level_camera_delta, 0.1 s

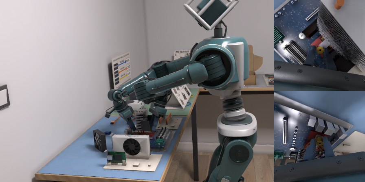R -66 589 1708, 37 92 13, -35 0 94, 21. L 36 589 1685, -36 92 -14, -35 0 94, 22. Base. Camera 638, -2 22 97, 100 8 0

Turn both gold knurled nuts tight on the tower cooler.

R500500502500546500494 L499500498500546500494 B500500500
